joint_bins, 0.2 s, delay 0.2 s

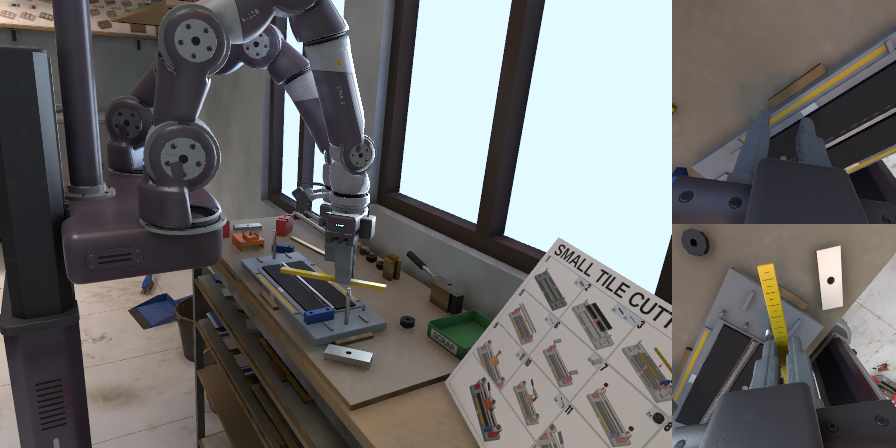R joints 12 7 36 118 -3 18 38, 330 -248 138, 0 -1 -100, -73 -68 1, 11. L joints -32 40 22 86 1 32 -16, 426 -46 92, 0 -1 -100, -74 -67 0, 28. Torso joints 756. Base. Camera -117 -946 497, 49 82 -30, 86 -50 6

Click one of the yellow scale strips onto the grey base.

92 124 132 135 129 120 205 0 147 135 125 119 128 133 74 75 128 128 128 128
